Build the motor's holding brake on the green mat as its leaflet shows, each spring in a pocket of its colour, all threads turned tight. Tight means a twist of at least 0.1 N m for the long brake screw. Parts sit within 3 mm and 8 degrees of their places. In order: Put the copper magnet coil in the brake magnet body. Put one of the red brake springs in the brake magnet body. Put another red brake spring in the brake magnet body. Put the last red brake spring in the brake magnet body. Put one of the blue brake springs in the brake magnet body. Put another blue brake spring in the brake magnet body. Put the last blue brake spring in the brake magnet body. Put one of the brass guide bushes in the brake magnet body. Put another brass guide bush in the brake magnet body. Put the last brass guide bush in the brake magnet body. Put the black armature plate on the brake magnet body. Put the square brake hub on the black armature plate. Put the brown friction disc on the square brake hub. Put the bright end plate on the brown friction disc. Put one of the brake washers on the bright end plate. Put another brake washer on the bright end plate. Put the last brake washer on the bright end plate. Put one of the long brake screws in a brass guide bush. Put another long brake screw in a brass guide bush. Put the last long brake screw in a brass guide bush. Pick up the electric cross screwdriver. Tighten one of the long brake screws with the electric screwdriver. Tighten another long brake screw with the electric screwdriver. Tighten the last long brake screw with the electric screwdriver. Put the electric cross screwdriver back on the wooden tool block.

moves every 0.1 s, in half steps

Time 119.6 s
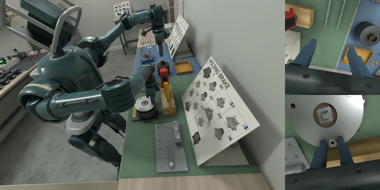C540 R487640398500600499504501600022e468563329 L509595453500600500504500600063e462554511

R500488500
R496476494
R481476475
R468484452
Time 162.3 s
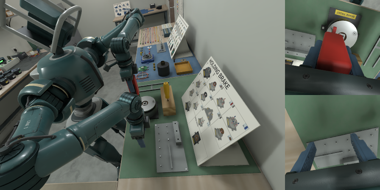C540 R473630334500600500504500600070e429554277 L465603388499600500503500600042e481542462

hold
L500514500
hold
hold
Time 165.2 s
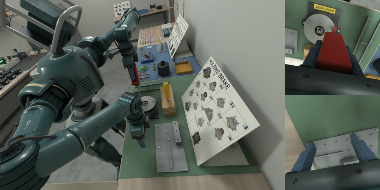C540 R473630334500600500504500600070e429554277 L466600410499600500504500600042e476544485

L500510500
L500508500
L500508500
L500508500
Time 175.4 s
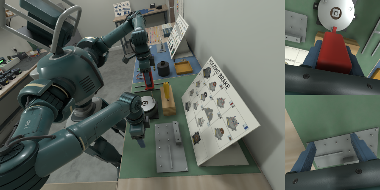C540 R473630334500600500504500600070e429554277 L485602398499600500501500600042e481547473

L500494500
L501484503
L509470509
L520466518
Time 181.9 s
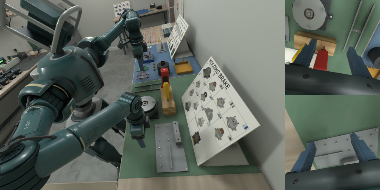C540 R473630334500600500504500600070e429554277 L479595422499600500504500600062e470546497

hold
hold
L503500499
hold
hold
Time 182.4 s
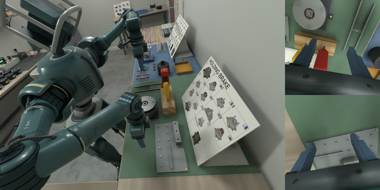C540 R473630334500600500504500600070e429554277 L479595422499600500504500600062e470546497

hold
hold
hold
hold
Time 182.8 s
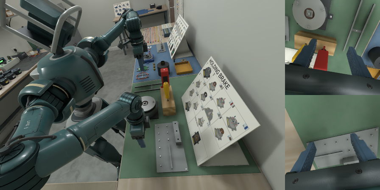C540 R473630334500600500504500600070e429554277 L479595422499600500504500600062e470546497

hold
hold
hold
hold
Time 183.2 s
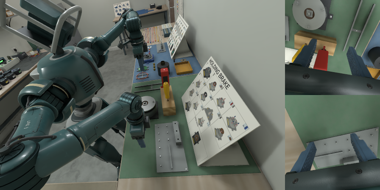C540 R473630334500600500504500600070e429554277 L479595422499600500504500600062e470546497

done
